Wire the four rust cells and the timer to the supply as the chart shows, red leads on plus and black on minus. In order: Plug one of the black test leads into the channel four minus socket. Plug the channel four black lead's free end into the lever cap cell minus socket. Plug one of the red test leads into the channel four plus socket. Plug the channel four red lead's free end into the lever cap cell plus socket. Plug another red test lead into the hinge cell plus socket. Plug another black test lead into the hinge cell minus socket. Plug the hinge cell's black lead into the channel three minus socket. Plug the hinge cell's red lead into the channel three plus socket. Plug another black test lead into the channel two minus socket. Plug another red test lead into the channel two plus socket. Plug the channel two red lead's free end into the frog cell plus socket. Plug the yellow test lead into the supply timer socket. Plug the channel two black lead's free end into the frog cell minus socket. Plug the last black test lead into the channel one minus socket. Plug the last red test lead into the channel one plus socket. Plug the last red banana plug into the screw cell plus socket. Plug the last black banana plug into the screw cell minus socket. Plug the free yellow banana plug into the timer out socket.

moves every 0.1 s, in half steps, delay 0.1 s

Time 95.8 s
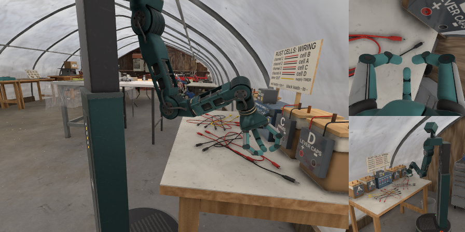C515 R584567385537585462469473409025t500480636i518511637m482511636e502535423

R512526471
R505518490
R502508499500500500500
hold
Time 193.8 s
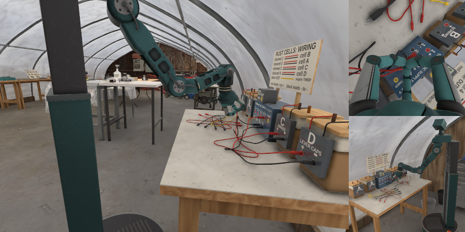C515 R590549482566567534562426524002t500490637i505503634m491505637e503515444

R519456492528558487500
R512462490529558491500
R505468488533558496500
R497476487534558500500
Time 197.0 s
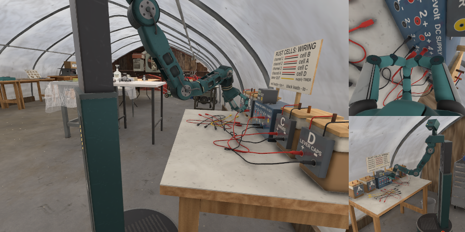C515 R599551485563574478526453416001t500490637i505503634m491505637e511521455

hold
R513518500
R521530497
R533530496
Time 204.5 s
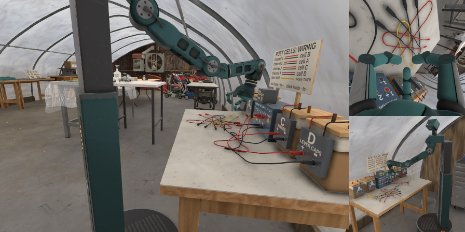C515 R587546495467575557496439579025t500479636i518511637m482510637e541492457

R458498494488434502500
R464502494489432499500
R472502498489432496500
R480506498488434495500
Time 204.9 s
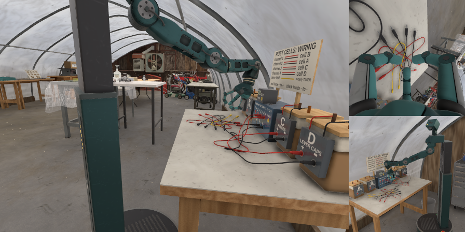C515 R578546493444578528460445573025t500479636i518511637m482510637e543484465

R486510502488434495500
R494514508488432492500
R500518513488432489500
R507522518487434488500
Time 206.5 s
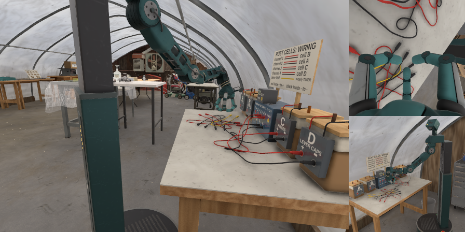C515 R576554497481585451404473491025t500479636i518511637m482510637e520502480

B515500500
hold
hold
hold
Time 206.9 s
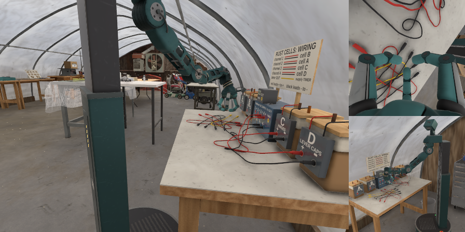C515 R581555500480585451404473491025t500479636i518511637m482510637e525502482

hold
hold
hold
hold
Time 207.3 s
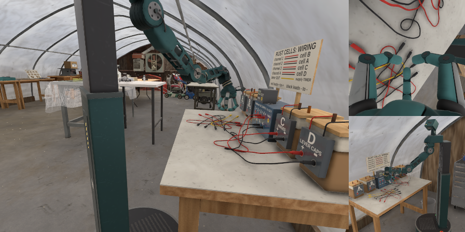C515 R579554499481585451404474491025t500479636i518511637m482510637e524502482

hold
hold
R499514498
R500534500
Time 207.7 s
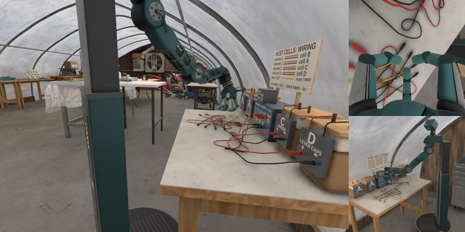C515 R580554499481585451404473491025t500479636i518511637m482510637e524502482

R500550500
R498558501
R497552500
R497538500
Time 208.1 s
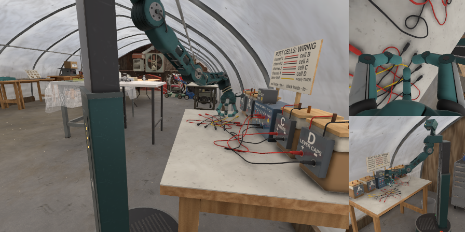C515 R579563499480585451404473492025t500479636i518511637m482510637e525502483

R500524500
R501510502
hold
hold
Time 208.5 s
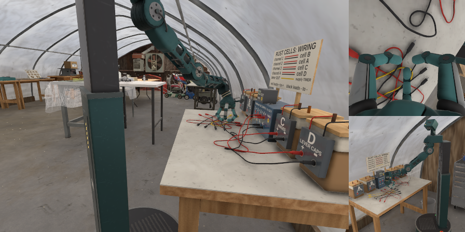C515 R579570499481585451404473492025t500479636i518511637m482510637e526500484

R499500498
hold
R499502496
R493512482500504500500
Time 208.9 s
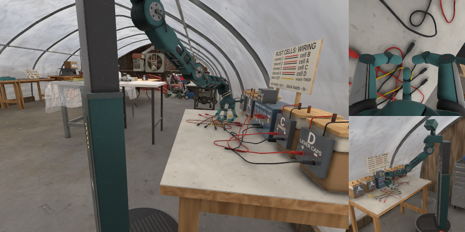C515 R579570499481585451404473491025t500479636i518511637m482510637e525500483

R486524468500506500500
R482528463500506500500
R484526466500504500500
R490524479
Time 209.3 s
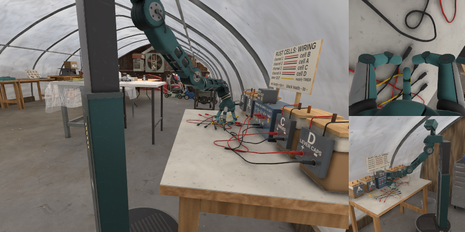C515 R577575493479585452404473495025t500479636i518511637m482510637e522507479

R496524493500502500500
R500520500
R501516502
R501508502
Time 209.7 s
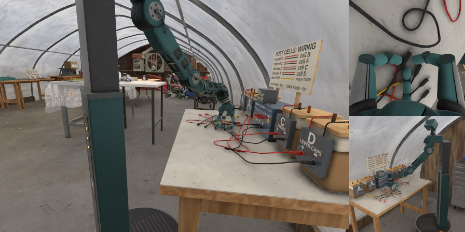C515 R575580491478585452404473496025t500479636i518511637m482510637e522508477

Rt500499501
Rt500504501i495497500m504498501
hold
Rt500505500
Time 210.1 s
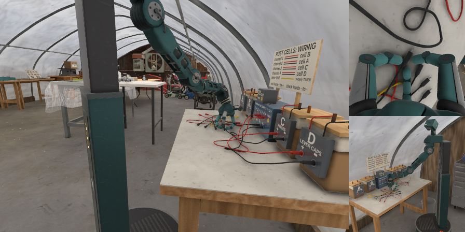C515 R575580491479585452404474496024t500480636i518510637m483510636e522508477

Rt500504500i495497500m504497500
Rt500504500i495497500m504497500
R497506497497500500500t500504500m504497500
Rt500499500i500500499m504497500
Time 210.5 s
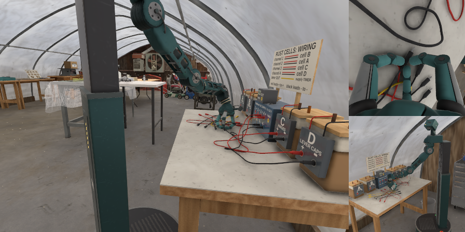C515 R576580491479585453404474496013t500485637i513507637m488507637e522508477

Rt500499499m505497500
Rt500503498i497498498m502499498
R497506497t500505497i494497497m504498496
R497500497i494496497m504498496
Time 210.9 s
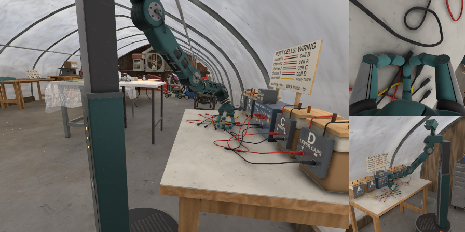C515 R575580491479585452404474496010t500485637i512507636m491505637e522507478

R499488498t500506497i494496497m505497496
R500474500497500503500i495497497m506497495
R500460500491500505500t500506497i495497498m506496495
R500456500487500506500
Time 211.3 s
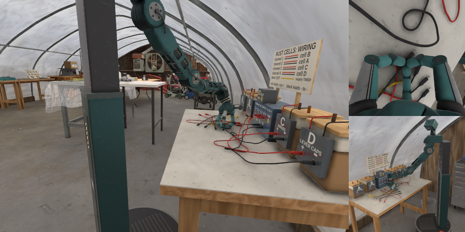C515 R575577491478584451404473496003t500488636i507504633m491505636e522508477

R500460500487500506500t500504498i498499500m505497496
R501474502491500502500t500505497i497498499m507496495
R500488500496500501500t500506497i497498498
hold
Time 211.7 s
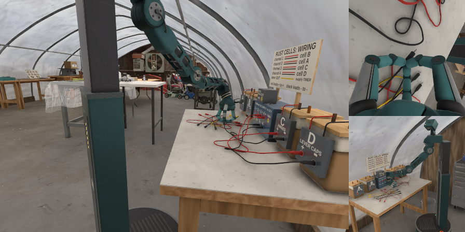C515 R575569491476579444405470499003t500488636i506503633m491505636e524504480

Ri496498498
Rm508495494
hold
hold
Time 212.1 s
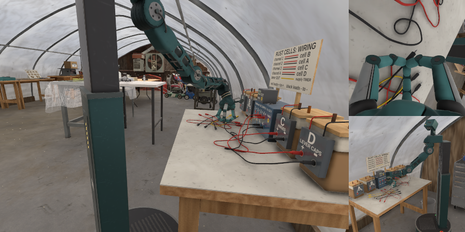C515 R575569491475579444405469499002t500489636i506503633m491505637e524504481

hold
hold
hold
hold
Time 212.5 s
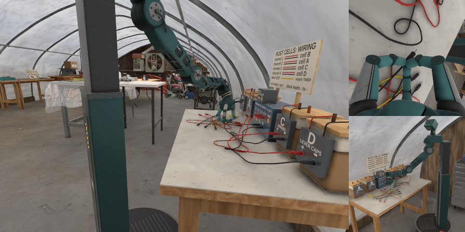C515 R575569491475579444405469499002t500489637i506503634m491505637e524504481

hold
hold
R493490477
R487480448
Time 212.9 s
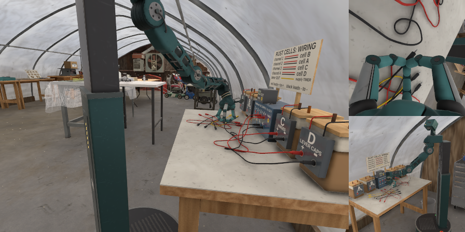C515 R575569491475579444405469499002t500489637i505503634m491505637e524504481

R481468419500502500500t500506496m509495494
R475460403500508500500t500507495i495497496m510494492
R474464417500534503500t500508495i494496496m511494492
R478468443500560506500t500509494i493496495m511493491
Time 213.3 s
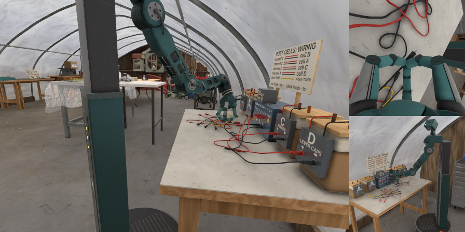C515 R571562475474580445405470501002t500489637i506503634m491505637e516517468

R490470469500570506500
R498474488503570503500
R505478503513558484500
R506482510522544461500t500506496i496498498m509495494
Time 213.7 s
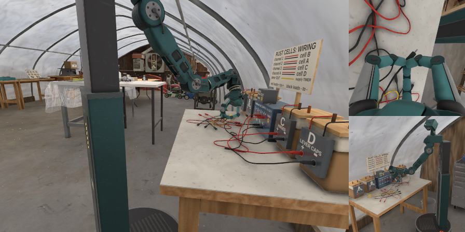C515 R567556468450579465417467545001t500489637i505503634m491505637e524513465

R503488516528540453500
R504492517533540456500t500507495i495497497m509495493
R507496518537544460500t500508495i494497496m511494492
R509498516541548468500t500509494i493496495m512493491
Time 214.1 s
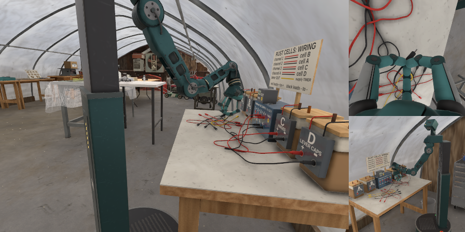C515 R569554472472596498427480566002t500489637i505503634m491505637e517519458

R509496516545550475500t500508495i494497496m511494492
R509496516545550482500t500509494i493496495m512493491
R509496516546552490500t500507495i495497497m509495493
R509496516547554497500
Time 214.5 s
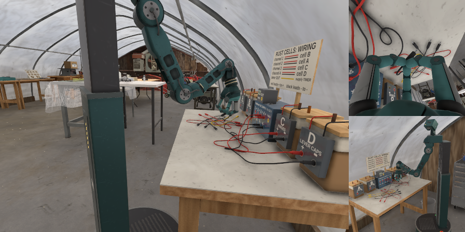C515 R572553477498594535451469581001t500490637i505503634m491505638e510525451

R510494515547554502500
R512494514546554508500
R510494512546554514500
R510494512545554519500
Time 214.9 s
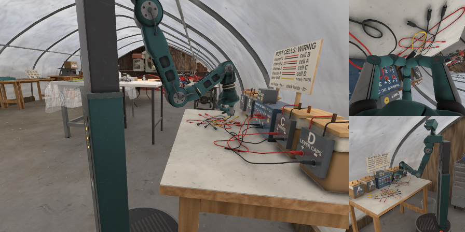C515 R575551481519576562485440578001t500490638i505503634m491505638e505528445

R512496514544554523500
R513494515540552526500
R514494514537552529500
R517496514536552533500
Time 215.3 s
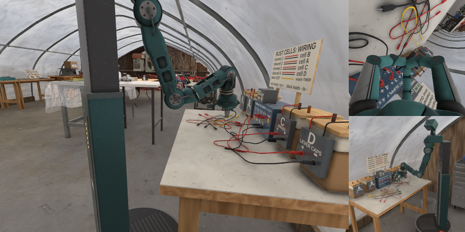C515 R578549484536558573524418552001t500490638i505503634m491505638e502529442

R519498516534552537500m510494492
R520500517528554539500t500508494i494496495m511494491
R523504517521554543500t500509493i493496494m512493490
R525506520514554544500i492495494
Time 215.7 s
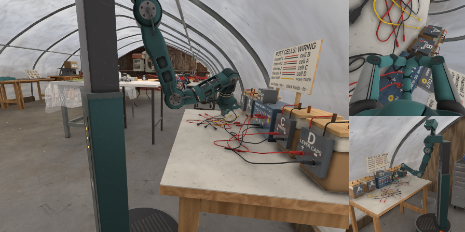C515 R582549488551552569561422514001t500490638i505503634m491505638e503529442

R529508525504556541500
R531510527495558541500
R531512524493562529500
R531514521495566515500t500509494i493496495m512493491
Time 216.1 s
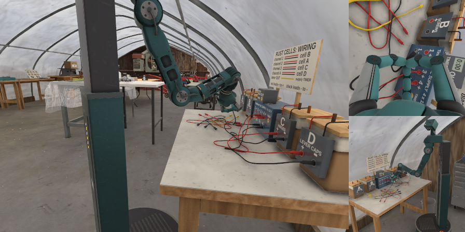C515 R589551493557567548581445480001t500490637i505503634m491505638e510525447

R528518518495568504500t500508494i494497496m511494492
R529522515496572498500t500509494i493496495m512493491
R529528512497572497500t500510493i492495494m513493490
R530534511497572497500
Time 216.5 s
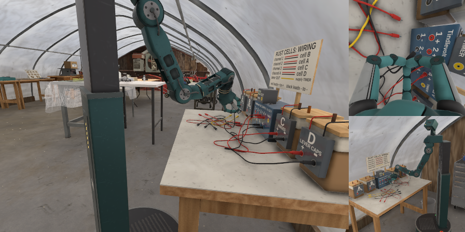C515 R596555496568572511564449443001t500490638i505503634m491505638e510524454

R532540507496570495500
R535542504496564495500
R538546499499540498500
R540544495500514500500
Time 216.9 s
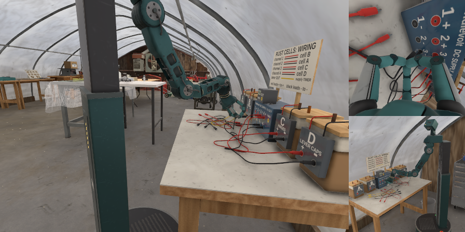C515 R603564497566570473526446420001t500490638i505503634m491505638e514520463

R532528491
R519508494
R509500498t500509494i493496495m511493491
R504500499t500507495i495497497m510494493
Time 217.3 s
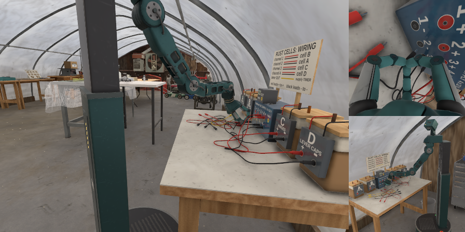C515 R609570496564570469520446419001t500490638i505503634m491505638e520516465

hold
Rm510494492
hold
hold
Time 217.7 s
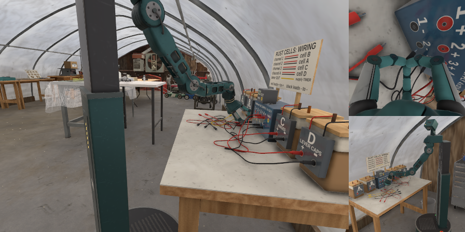C515 R610570496564570469521446419001t500490638i505503635m491505638e520515465

R507500499
R516502500
R517502499
R514502498
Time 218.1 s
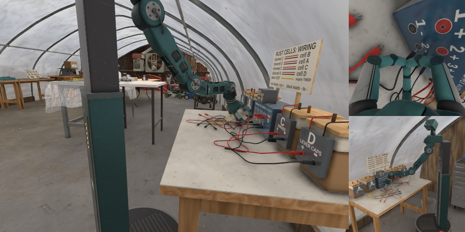C515 R612570496564570469521446419001t500490638i505503635m491505638e522514466

R513498500
R512498498
R513498497
R516496497t500508494i494497496m511494492
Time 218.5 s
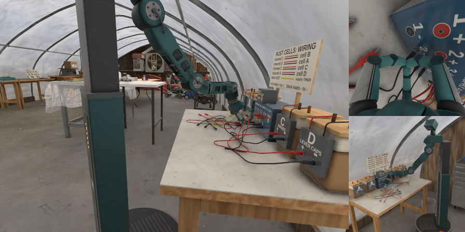C515 R614570495564571469521446419001t500490638i505503635m491505638e524512466

R519496497t500509494i493496495m512493491
R519498497t500510493i492495494m513493490
R523498496m513492489
R527496495
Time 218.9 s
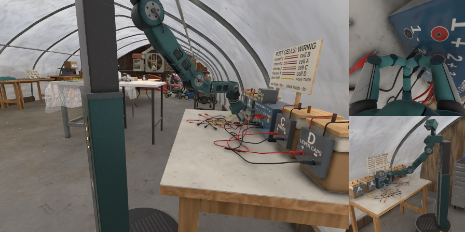C515 R616570495563571469521446419001t500490638i505503634m491505638e526510467

R532496494
R536496493
R530496493
R528496492
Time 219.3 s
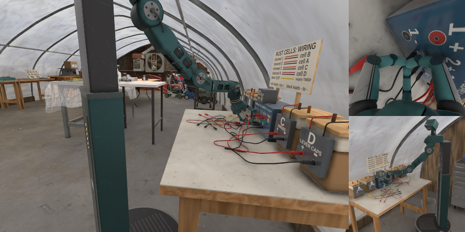C515 R617570495563571469522446419001t500489637i505503633m491505638e529508468

R522496495
R512498495
R505498496
R496498498
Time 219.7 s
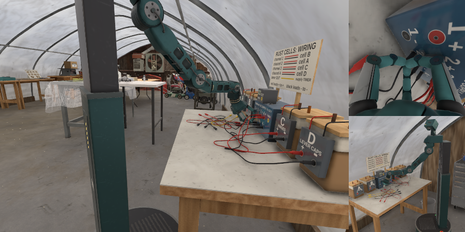C515 R617570495564571470521446419001t500489637i505503634m491505638e528509467

R496498498
hold
Rt500509493i493496495m512493490
R497500500t500510493i492495494m513492489
Ri492496494
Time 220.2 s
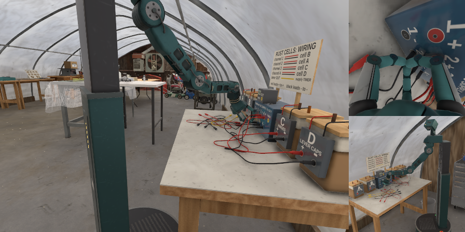C515 R617570495564570469521446419001t500490638i505503634m491505638e526510467

Rt500505495i497498497m508495492
Rt500496497i506504500m498501496
R499500498t500490499i512507502m492505498
Rt500489501i513507503m490506499
Rt500492501i509505502
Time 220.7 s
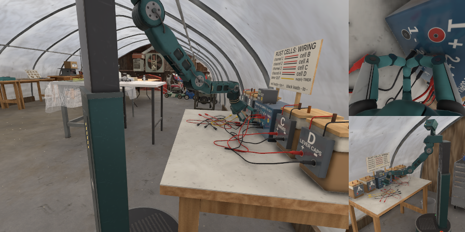C515 R617570495564570469521446419007t500486636i509505634m490506635e526510467

Rt500497500m496502501
Rt500500499
R498496501
R490484506
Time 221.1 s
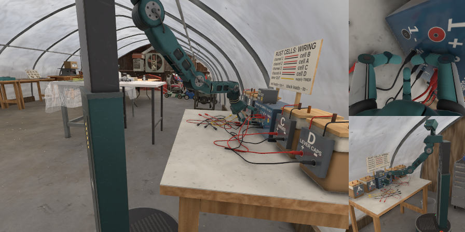C515 R617570495564570469521446419025t500479637i517510636m482511637e526510467

R479468513
R464452523505502503500
R450442534515502508500
R437462546523502512500
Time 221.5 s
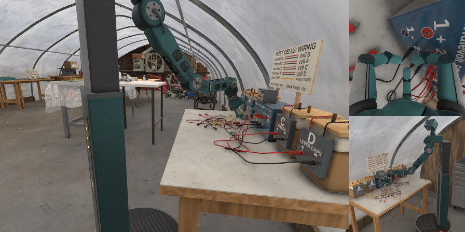C515 R612563498563571471521447418025t500479636i518510636m482511637e522513466

R432490553527504516500
R442526546527504516500
R459550535522502513500
R474556522514500507500
